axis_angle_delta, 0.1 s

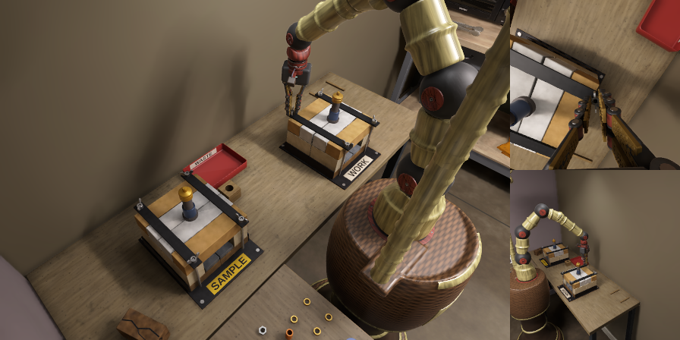R 558 -102 185, 0 -1 -100, 83 56 -1, 13. Base. Camera -110 685 981, 50 -45 -74, -67 -74 0

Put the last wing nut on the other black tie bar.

position: 0.1 0.0 -0.2; rotation: 0.01 -0.01 -1.00 29.9; gripper: 0.6
base: 0.0 0.0 0.0
